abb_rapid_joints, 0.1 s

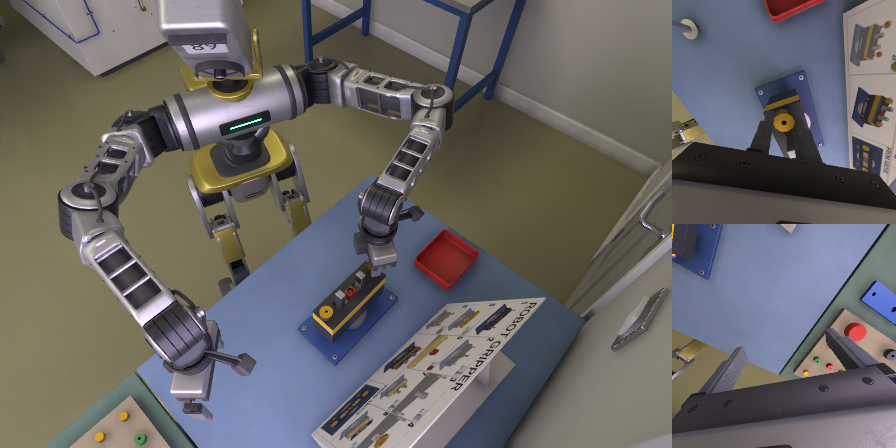R joints 112 23 -116 47 -64 92 -44, 591 -244 193, 0 0 -100, 90 -44 0, 110. L joints 103 31 -97 87 -79 91 133, 489 132 141, 0 0 -100, 98 -21 0, 27. Torso joints 371. Base. Camera 887 -154 965, -52 26 -81, 44 90 0
T_ROB_R: MoveAbsJ [112.0,23.4,-115.5,46.9,-64.2,92.2,-44.2], vmax, fine, tool0;
T_ROB_R: g_MoveTo 110.0;
T_ROB_L: MoveAbsJ [103.2,30.8,-96.8,86.7,-78.7,90.8,132.9], vmax, fine, tool0;
T_ROB_L: g_MoveTo 26.8;
Set_torso [370.9];
Set_base [0.0,0.0,0.0];

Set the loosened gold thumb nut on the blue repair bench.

T_ROB_R: MoveAbsJ [112.0,23.6,-115.6,47.2,-64.2,92.0,-44.0], vmax, fine, tool0;
T_ROB_L: MoveAbsJ [104.5,30.6,-98.3,86.6,-77.5,90.1,160.7], vmax, fine, tool0;
T_ROB_L: g_MoveTo 13.9;
Set_base [-0.2,0.0,0.0];
